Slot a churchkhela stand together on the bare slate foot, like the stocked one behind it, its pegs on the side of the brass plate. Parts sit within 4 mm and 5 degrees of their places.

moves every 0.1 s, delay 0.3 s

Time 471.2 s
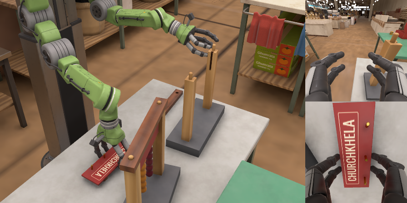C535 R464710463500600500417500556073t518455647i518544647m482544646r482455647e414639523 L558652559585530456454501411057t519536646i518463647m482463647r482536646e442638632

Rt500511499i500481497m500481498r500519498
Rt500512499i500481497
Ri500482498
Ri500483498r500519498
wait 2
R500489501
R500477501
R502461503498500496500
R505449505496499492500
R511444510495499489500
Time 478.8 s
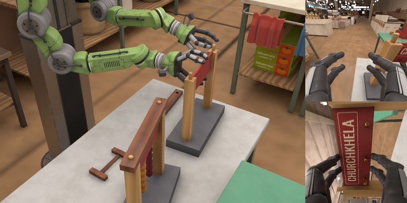C535 R544652513588499453501600500071t518455646i518542646m482542647r482456647e411654542 L558652559585530456454501411057t519536646i518463647m482463647r482536646e442639632

R493500503t500495500i500507500m500507500r500495500 L488506495520507505500
R487499506t500489500i500512500m500512500r500489500 L482509491525509507500e509497496
R480499509t500488500i500511500r500488500 L477512489527511508500e511499495
R474499512t500494500r500494500 L475513489526513508500
R467497514500500500500t500500499r500499500 L474516488525515509500
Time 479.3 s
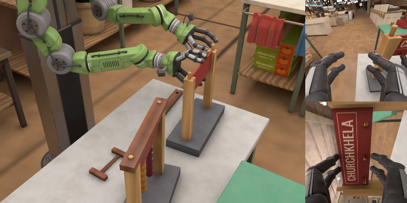C535 R542653514588499453501600500078t518451647i518545647m482546647r482452647e410655542 L556653558581541457448514415057t519536646i518463647m482463647r482536646e444637631

R463495514t500503500r500502500 L473517487525516510500
R460491510 L473518487524517510500
R458486506 L473520487522518510500
R457482502 L473522487521519511500
R457480499 L473522487520519512500
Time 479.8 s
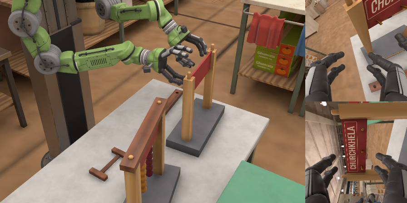C535 R526652521588500453500600500097t518444646i518556647m482556647r482443647e392655541 L541663552561572468425541449057t519536646i518463647m482463647r482537646e451634626

R458479497 L474524487519520513500
R460477495 L475525487517522513500
R461476493 L476527488515522514500
R463476493 L476530488514522515500
R470480494 L478534490513523515500
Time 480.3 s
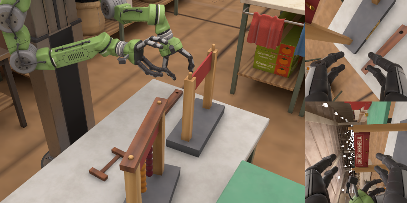C535 R503642522589500454500600501096t518444647i518556647m482556647r482443647e370649536 L526677546536592482407536495057t519536646i518463647m482463647r482537646e459631617

R480486495 L482535491511523515500
R490492497 L488531494508518513500
R497497500 L495524497505512509500
L498514500502506505500
hold
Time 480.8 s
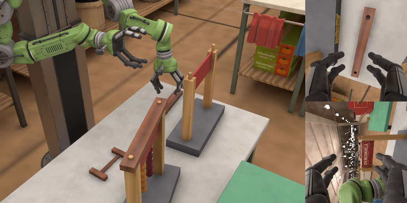C535 R488633518588500453500600500096t518444647i518556647m482556647r482443647e357642534 L514694540506600497409507540057t519536646i518463647m482463647r482537646e467631605

hold
hold
hold
hold
L500500500
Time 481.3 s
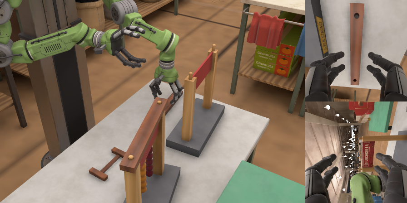C535 R488632518588499453501600500096t518444647i518556647m482556647r482443647e357642533 L513699540500600500412500547057t519536646i518463647m482463647r482537646e468631603

R500500502
L500500500
hold
hold
L500509501t500498500i500503500m500503500r500497500
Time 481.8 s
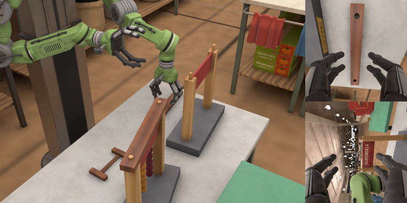C535 R488633519588499453501600500096t518444647i518556647m482556647r482443647e357642533 L513700540500600500412500547057t519536646i518463647m482463647r482537646e468631603

L500520502t500495500i500505500m500505500r500495500
L500524502m500505500
R500499501 L500523501t500496500i500505500m500505500r500495500
L500517501499500499500t500496500i500505500m500505500r500495500
L499510501t500496500i500505500m500505500r500495500
L499504501t500496500i500505500m500505500r500495500
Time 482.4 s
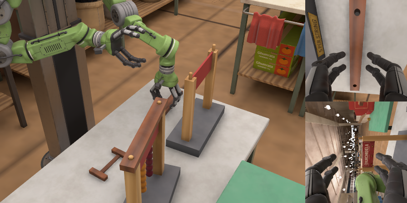C535 R488633519588499453501600500096t518444647i518556647m482556647r482443647e357642533 L513708540500600501412499547049t519532646i518467647m482467647r482533646e469634602

L500501500t500496500i500505500m500505500r500495500
Lt500496500i500505500m500505500r500495500
Lt500496500i500505500m500505500r500496500
Lt500496500i500505500m500501500r500501500
L499500501t500495499i500509498m500509498r500491498
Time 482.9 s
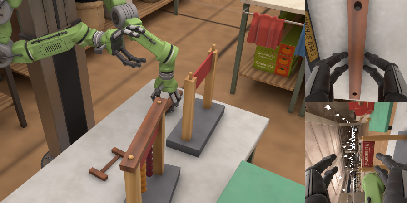C535 R488632519588499453501600500096t518444647i518556647m482556647r482443647e357642533 L513712540500600500412501547036t519526646i518474647m482474647r482526646e469635602

Lt500483494i500526490m500527489r500473490
Lt500472487i500540478m500542478r500459479
Lt500469485i500544475m500544474r500456475
Li500543475
L500494501
L500485501
L500471500m500543475
L501458499
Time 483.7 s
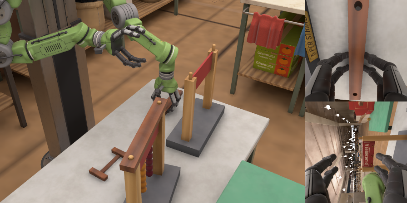C535 R488633519588499453501600500096t518444647i518556647m482556647r482443647e357642533 L513712540500600500412501547029t519523646i518478646m482478646r482523646e469635602

L503448497
L505444495
L508444492
L510445490e512478485
L513446488e515481482
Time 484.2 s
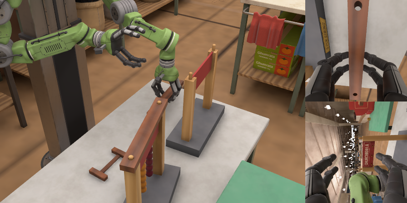C535 R488632519588499453501600500096t518444647i518556647m482556647r482443647e357642533 L514692539501600499412501547029t519523646i518478646m482478646r482523646e469627602

Re500501500 L515446485e517477479
L517447483
L518449482
L519450481
L520451479
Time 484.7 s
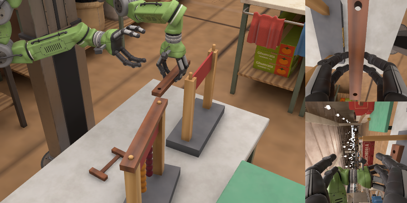C535 R488632519588499453501600500096t518444647i518556647m482556647r482443647e358642533 L519667533501600499412501547029t519523646i518478646m482478646r482523646e474618595

L522453477
L524455476e525467471
L526459474e526471470
L527465472e527473470
L523478476e522481475
